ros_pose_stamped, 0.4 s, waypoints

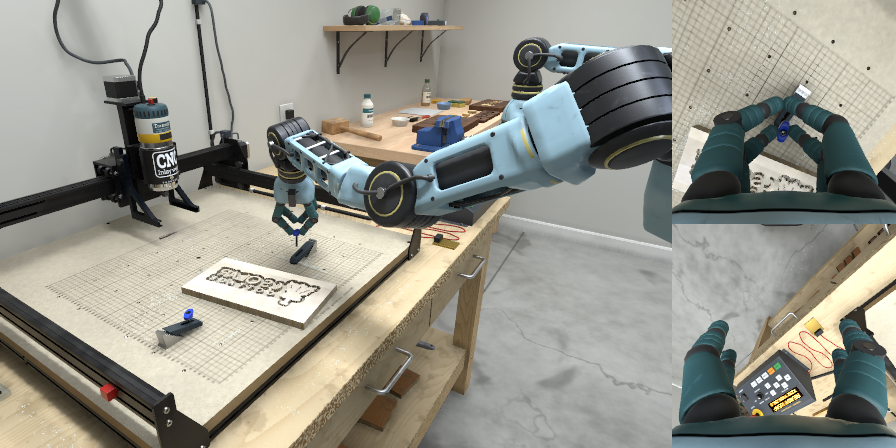R 570 13 209, 0 0 -100, 0 100 0, 112, tips 19 -66 131, 19 66 131, -19 66 131, -19 -66 131. L 598 507 83, 32 -6 -95, -22 -98 -1, 0, tips 19 6 130, 19 -8 129, -19 -14 131, -19 12 131. Camera -309 599 481, 90 -18 -40, -20 -98 0
right_pose: {position: {x: 0.5697, y: 0.0127, z: 0.2091}, orientation: {x: 0.000, y: -1.000, z: 0.001, w: 0.001}}
right_gripper: {position: 0.1117}
right_thumb: {thumb_x: 0.0186, thumb_y: -0.0658, thumb_z: 0.1312}
right_index: {index_x: 0.0186, index_y: 0.0657, index_z: 0.1312}
right_middle: {middle_x: -0.0186, middle_y: 0.0657, middle_z: 0.1312}
right_ring: {ring_x: -0.0186, ring_y: -0.0657, ring_z: 0.1312}
left_pose: {position: {x: 0.5984, y: 0.5072, z: 0.0832}, orientation: {x: 0.980, y: -0.108, z: 0.164, w: 0.015}}
left_gripper: {position: 0.0000}
left_thumb: {thumb_x: 0.0186, thumb_y: 0.0063, thumb_z: 0.1300}
left_index: {index_x: 0.0186, index_y: -0.0081, index_z: 0.1294}
left_middle: {middle_x: -0.0186, middle_y: -0.0135, middle_z: 0.1306}
left_ring: {ring_x: -0.0186, ring_y: 0.0122, ring_z: 0.1309}

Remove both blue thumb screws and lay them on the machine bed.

right_pose: {position: {x: 0.5698, y: 0.0127, z: 0.2091}, orientation: {x: 0.000, y: -1.000, z: 0.001, w: 0.001}}
left_pose: {position: {x: 0.5829, y: 0.4806, z: 0.0808}, orientation: {x: 0.968, y: -0.086, z: 0.236, w: 0.019}}
left_thumb: {thumb_x: 0.0186, thumb_y: 0.0036, thumb_z: 0.1281}
left_index: {index_x: 0.0186, index_y: -0.0043, index_z: 0.1276}
left_middle: {middle_x: -0.0186, middle_y: -0.0046, middle_z: 0.1276}
left_ring: {ring_x: -0.0186, ring_y: 0.0033, ring_z: 0.1269}
